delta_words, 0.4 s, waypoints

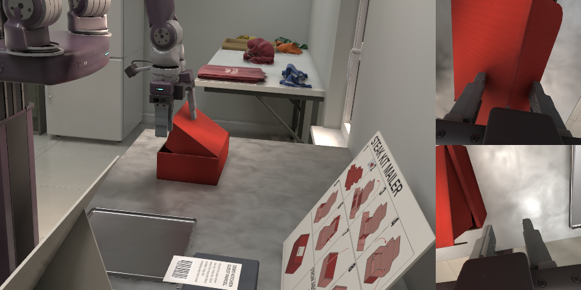R -107 364 1170, 1 100 0, -15 0 -99, 40. L -79 381 1355, 19 98 -2, -97 19 14, 63. Base. Camera 526, 2 32 95, 100 -6 0

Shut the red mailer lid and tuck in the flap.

R right 0 tipaway 0 L right 10 down 7 near 2 tipnear 2 tipright 9 close 17 B500500500
